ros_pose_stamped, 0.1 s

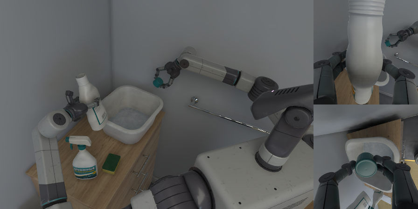R 746 -19 281, 35 43 -83, -71 -46 -54, 39, tips 0 -29 145, 12 25 146, -12 29 146. L 593 381 343, 74 -62 -25, -55 -78 30, 59, tips 0 33 145, 12 -43 147, -12 -43 146. Camera -194 451 977, 69 -35 -64, -37 -92 11
right_pose: {position: {x: 0.7458, y: -0.0187, z: 0.2805}, orientation: {x: -0.852, y: 0.436, z: -0.059, w: 0.285}}
right_gripper: {position: 0.0391}
right_thumb: {thumb_x: 0.0000, thumb_y: -0.0291, thumb_z: 0.1448}
right_index: {index_x: 0.0115, index_y: 0.0252, index_z: 0.1460}
right_middle: {middle_x: -0.0115, middle_y: 0.0289, middle_z: 0.1463}
left_pose: {position: {x: 0.5930, y: 0.3812, z: 0.3425}, orientation: {x: 0.776, y: -0.151, z: 0.536, w: 0.296}}
left_gripper: {position: 0.0590}
left_thumb: {thumb_x: 0.0000, thumb_y: 0.0331, thumb_z: 0.1445}
left_index: {index_x: 0.0115, index_y: -0.0428, index_z: 0.1467}
left_middle: {middle_x: -0.0115, middle_y: -0.0430, middle_z: 0.1461}

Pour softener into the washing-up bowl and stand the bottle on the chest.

right_pose: {position: {x: 0.7454, y: -0.0192, z: 0.2810}, orientation: {x: -0.851, y: 0.436, z: -0.059, w: 0.286}}
right_gripper: {position: 0.0244}
right_thumb: {thumb_x: 0.0000, thumb_y: -0.0020, thumb_z: 0.1356}
right_index: {index_x: 0.0115, index_y: 0.0059, index_z: 0.1394}
right_middle: {middle_x: -0.0115, middle_y: 0.0040, middle_z: 0.1383}
left_pose: {position: {x: 0.5959, y: 0.4310, z: 0.3195}, orientation: {x: 0.777, y: -0.162, z: 0.550, w: 0.260}}
left_gripper: {position: 0.0435}
left_thumb: {thumb_x: 0.0000, thumb_y: 0.0051, thumb_z: 0.1350}
left_index: {index_x: 0.0115, index_y: -0.0171, index_z: 0.1424}
left_middle: {middle_x: -0.0115, middle_y: -0.0142, middle_z: 0.1408}
